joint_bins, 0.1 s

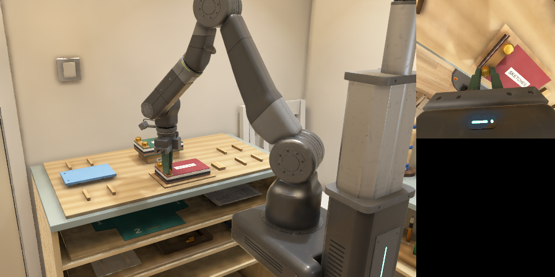R joints -31 40 96 0 45 166, 484 175 67, 0 0 -100, 70 -72 0, 21. Torso joints 420. Base. Camera -579 654 550, 82 -49 -31, -51 -86 1

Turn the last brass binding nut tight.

128 128 128 128 128 128 88 128 128 128 128
